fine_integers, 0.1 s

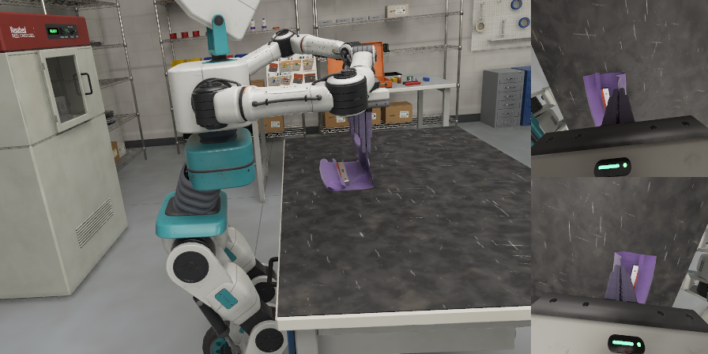R 462 -70 260, 1 1 -100, -99 13 -1, 2. L 488 150 261, 0 0 -100, 99 -15 0, 2. Base. Camera 107 -1285 606, 4 95 -31, 99 -8 -9
46171,-7030,26007,-20669,23548,-10,213,48752,15022,26065,23789,20501,-12,214,0,0,0

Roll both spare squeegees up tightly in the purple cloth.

42511,-6752,26806,-20695,24001,644,0,45565,15495,26763,24095,20765,-599,0,-3,1,1
